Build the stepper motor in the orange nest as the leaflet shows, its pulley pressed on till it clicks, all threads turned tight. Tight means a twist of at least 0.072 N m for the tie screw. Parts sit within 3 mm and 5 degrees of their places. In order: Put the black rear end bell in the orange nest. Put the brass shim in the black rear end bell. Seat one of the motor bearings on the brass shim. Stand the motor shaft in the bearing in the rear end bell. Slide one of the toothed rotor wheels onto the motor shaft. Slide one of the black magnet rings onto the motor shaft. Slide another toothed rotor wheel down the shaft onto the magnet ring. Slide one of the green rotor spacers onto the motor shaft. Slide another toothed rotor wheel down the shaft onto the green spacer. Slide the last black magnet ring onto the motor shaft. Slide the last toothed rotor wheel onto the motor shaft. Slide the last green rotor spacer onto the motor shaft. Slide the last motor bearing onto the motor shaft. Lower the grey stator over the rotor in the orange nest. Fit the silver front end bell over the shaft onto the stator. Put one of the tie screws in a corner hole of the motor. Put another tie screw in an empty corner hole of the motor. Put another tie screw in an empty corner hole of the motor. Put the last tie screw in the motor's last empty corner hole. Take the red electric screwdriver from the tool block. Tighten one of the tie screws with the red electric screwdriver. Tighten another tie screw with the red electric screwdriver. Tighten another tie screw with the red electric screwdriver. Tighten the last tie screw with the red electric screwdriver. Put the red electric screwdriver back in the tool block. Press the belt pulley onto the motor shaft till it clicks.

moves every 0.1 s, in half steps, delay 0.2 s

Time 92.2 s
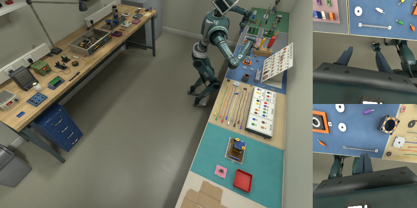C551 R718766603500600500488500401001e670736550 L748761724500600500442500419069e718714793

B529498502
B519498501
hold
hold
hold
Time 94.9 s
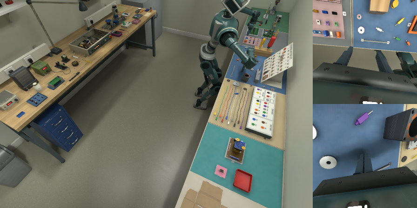C551 R727805604485594469457466416001e704740554 L765761719500600500443500418069e735714787

hold
R500504500
R500504500
R500504500
R503504501
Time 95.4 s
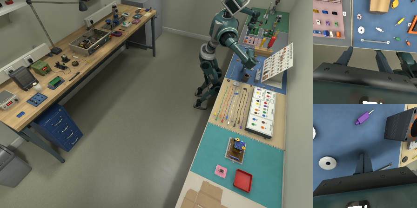C551 R727806604485594469457466416001e704740554 L765761719500600500443500418069e735714787

R500500500
hold
R500500500
hold
hold
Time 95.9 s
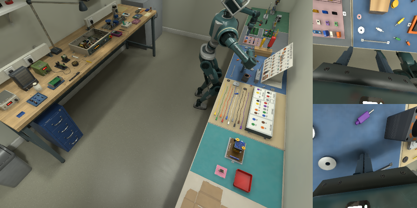C551 R727806604485594469457466416001e704740554 L765761719500600500443500418069e735714787

hold
R500498500500500500533
hold
R500496500
R500496500
R503496501
R503498503
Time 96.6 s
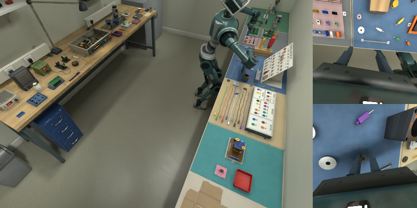C551 R727806604485594469457466416024e704740554 L765761719500600500443500418069e735714787

R503496507
R504494509
R504484509
R502476506504500498500
R502474504519500483500
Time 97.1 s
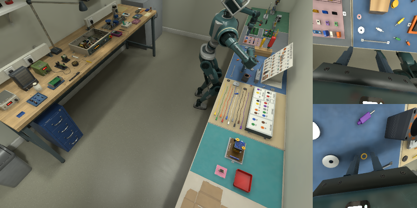C551 R728804605485594469457466416034e705740555 L765761719500600500443500418069e735714787

R501476502535500468500
R499482498537498465500
R499486498532498472500
R500492500517500484500
R500498500506500493500
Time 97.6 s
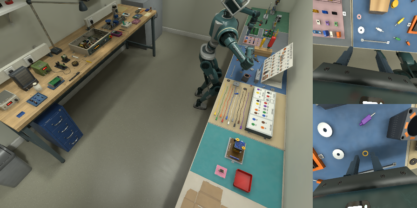C551 R728798606504599490454493411034e693736546 L765761719500600500443500418069e735714787

hold
hold
hold
R500514500
R499528498
R497542499
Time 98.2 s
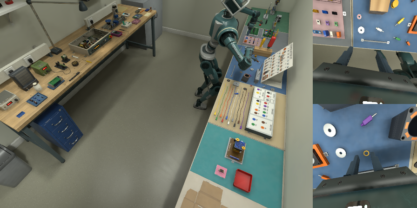C551 R728798606509599495454500411034e687734543 L765761719500600500443500418069e735714787

R497544497
R499536498
R499526498
hold
hold
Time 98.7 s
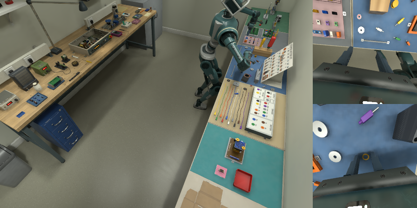C551 R728807605509599495454500411034e686737544 L765761719500600500443500418069e735714787

R500506500
hold
R500506500501500502486
hold
hold
hold
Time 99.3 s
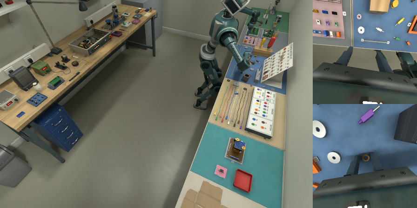C551 R728808605510599495454500411034e686738544 L765761719500600500443500418069e735714787

hold
R497502499
R499500498
R499496498
R499492498
hold
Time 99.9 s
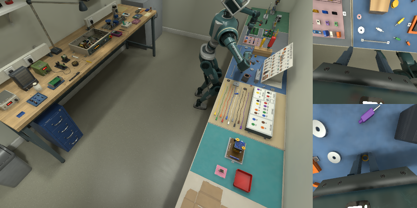C551 R728808605509600496454501411021e686738544 L765761719500600500443500418069e735714787

hold
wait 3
R500500500500500500509
hold
hold
hold
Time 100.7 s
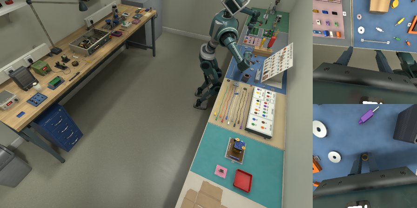C551 R728807605509600496454500411023e686737544 L765761719500600500443500418069e735714787

R500500500501500502500
R499502503506500508500
R497502503507500512500
R499504503506500508500
R500506500
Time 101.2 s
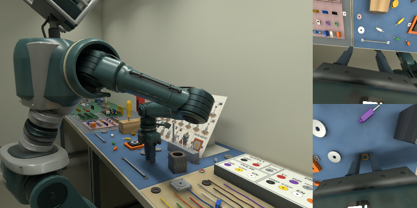C509 R495593461506600504553500415029e527523394 L416547551500600500541500409069e342500559

R500508500
R500508500
R500506500
hold
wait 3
R500504500500500500497
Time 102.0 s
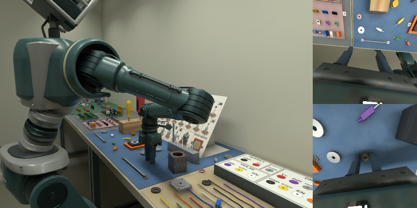C509 R495594461502600502553501415028e527523394 L416547551500600500541500409069e342500559

R500502500
hold
R500502500500500500497
hold
R500502500500500500497
hold
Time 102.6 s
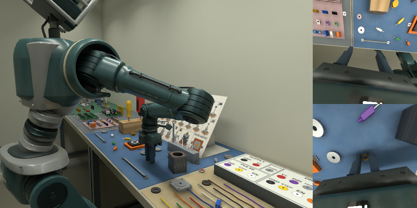C509 R495594461501600502553501415023e527523394 L416547551500600500541500409069e342500559

R500502500500500500497
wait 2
R501500498500500500496
R501496498500500500508
R500490500
R499488502
R500492500
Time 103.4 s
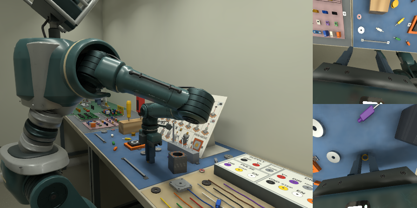C509 R495593461501600502553501415021e527523393 L416547551500600500541500409069e342500559

hold
hold
hold
R500486500 L498508513500502500477
R498468503 L494518528
R492442517500498500500 L490536553500504500500
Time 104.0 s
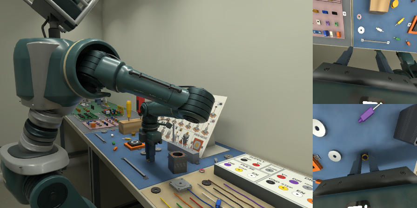C509 R495592461501600502553501415021e527523393 L416547551500600500541500409069e342500559

R486426535498496499500 L490554573500506500500
R472438567498488499500 L507570580500510500500
R459462594498484499500e506508622 L532578574502510501500
R451478608500480500500 L563580553503510500500
R450482610500480500500 L581576531501510498500
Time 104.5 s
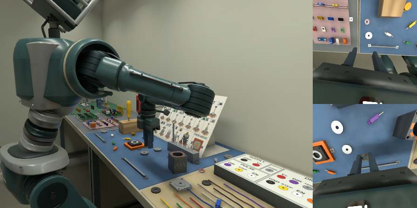C509 R492578468502600502557501418021e529521402 L416558565500600499537499407046e341503558

R450482610500482500500 L575574514501508498500
R452486607501482498500 L556572505501506498500
R458504589503484500500 L529558502
R469524564502488501497 L511536498
R483532535 L503516500
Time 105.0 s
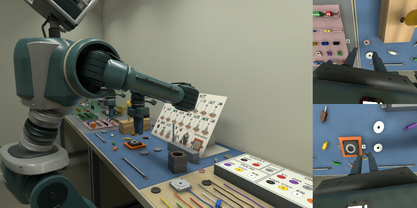C509 R479573496502600501570499428019e524523436 L432578573500600499530500405046e358511563

R495526514500498500497
hold
R501504498503500500497
hold
R501500498500500500497
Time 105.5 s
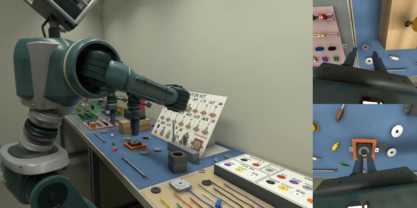C509 R475578505502600501574500432013e519526444 L433583573500600500530500404046e360513562

Re502492504
R500498500500500500497 Le503492502
hold
R500500500
hold
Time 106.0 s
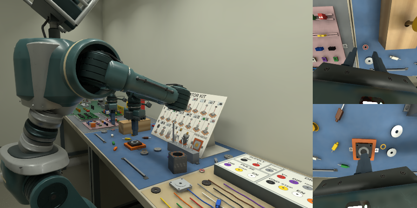C509 R475578505502600502574500432000e520525444 L433583573500600500530500404046e360513563

R501500498500496500529 L500500500
R505502494500484500500
R511504488500468500500
R517506480499448502500
R521508476499434502500
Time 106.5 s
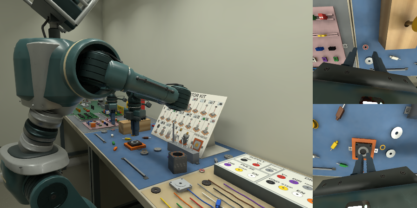C509 R475579504502600502578500438015e520525443 L433583573500600500530500404046e360512563

R524508475499426502500
R524508475500426500500
R524508475499426502500
R525510474499426502500e515480474
R525510474499424502500
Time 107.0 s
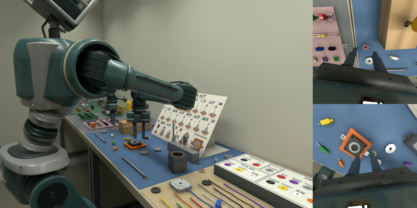C509 R481581498500600503600500493029e525522436 L433583573500600500530500404046e360512563

R521508476500430500500
R516506479500444500500
R511504488500462500500
R506502495
hold
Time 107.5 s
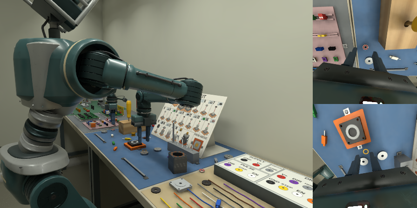C509 R486583492499600502587500550029e528518429 L433583573500600500530500404046e360512563

R500500500498500499500
hold
hold
hold
R500510500
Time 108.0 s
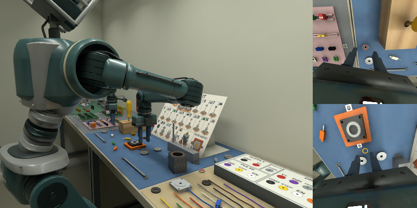C509 R487583492499600501584500554029e528518428 L433583573500600500530500404046e360512563

R500524500
R500538500
R502542501
R500536500
R500526500
R500518500
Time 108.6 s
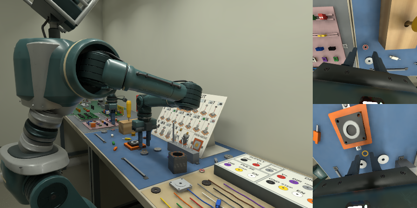C509 R487589492499600501585500553029e527521429 L433583573500600500530500404046e360512563

R500516500
hold
hold
hold
hold
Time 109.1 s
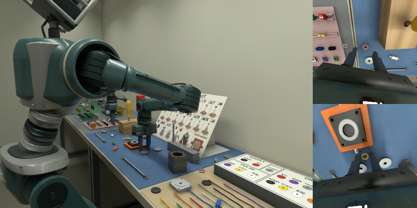C509 R487594492499600502585500553029e527523429 L433583573501600500530500404046e360512563

hold
R500506500499500502491
R500504500
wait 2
R498504499500500500500
hold
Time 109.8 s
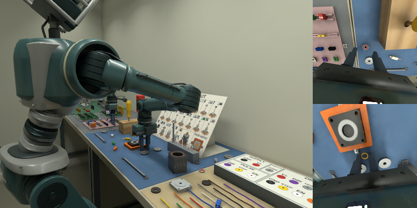C509 R487594492499600501585500553021e527523429 L433583573500600500530500404046e360512563

hold
R498492499
R497480500
R493464510
R484458518
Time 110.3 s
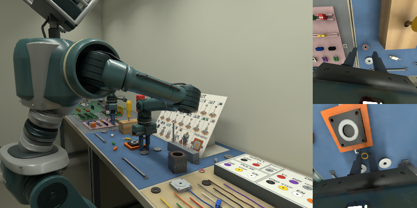C509 R487594492500600501584500553021e527523429 L433583573500600500530500404046e360512563

R471470531
R464488541e483496552
R459500544
R460502543
R466502535
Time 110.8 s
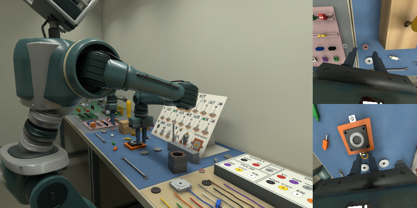C509 R482586498499600501584500554021e525521436 L433583573500600500530500404046e360512563

R476500525
R488500513
hold
hold
hold
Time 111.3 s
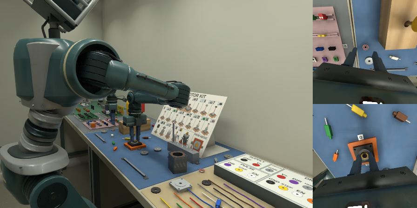C509 R474586505499600501585500553021e520522446 L433583573500600500530500404046e360512563

R500502500
R498504499
R498506499
hold
R499504502
hold
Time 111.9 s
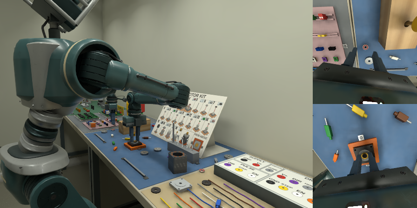C509 R474587505499600501585500553021e520522445 L433583573500600500530500404046e360512563

R500500500
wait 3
R501500498
R502500497
hold
hold
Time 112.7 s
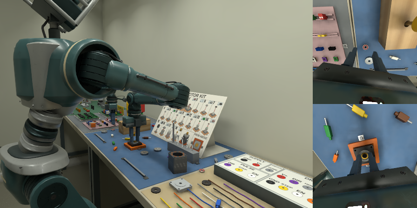C509 R474587505499600501585500553021e520523445 L433583573500600500530500404046e360512563

hold
hold
R501500498
hold
R501500498
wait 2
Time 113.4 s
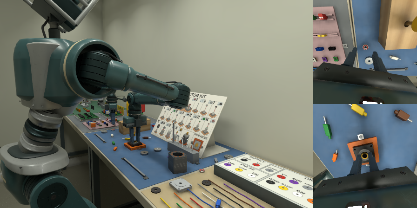C509 R474587505499600501585500553021e520523445 L433583573500600500530500404046e360512563

R500500500501500498510
hold
R500500500500500500500
hold
R500498500
R500494500
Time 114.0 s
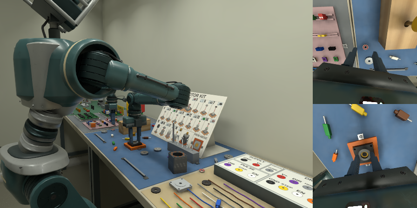C509 R474587505500600501585499553031e520523445 L433583573500600500530500404046e360512563

R500488500
R500484500
R500486500
hold
hold
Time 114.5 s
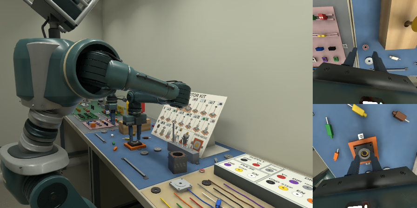C509 R474585505499600501585500553031e521522445 L433583573500600500530500404046e360512563

hold
L500512500500500500488
L500528497
L500544497
L500548497
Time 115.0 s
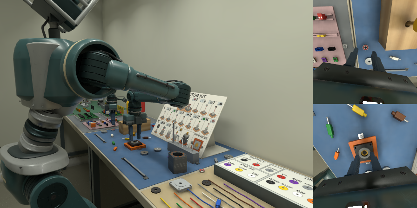C509 R474584505500600501585500553031e521521445 L433584573500600500530500404035e360513563

L500540497
L501526498
L500512500
hold
hold
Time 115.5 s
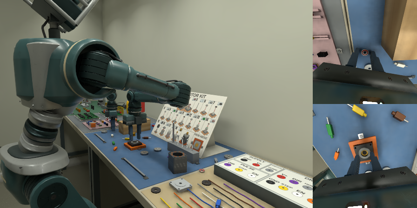C509 R474584505500600501585500553031e521521445 L433594572500600500530500405034e362517562

hold
R500500500500500500491 L500500500500500500482
hold
hold
hold
hold
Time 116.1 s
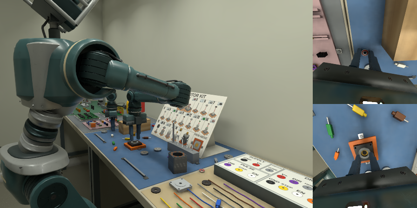C509 R474584505499600501585500553026e521521445 L433594572500600500530500404023e361517562

hold
R500492500 L500492500
R503476500 L500480500
R512452497500506500500 L503454492
R532428491500514500500 L506426479
R559418485500528500500 L511422448
R587422478498542499500e534452445 L520446407e511482506
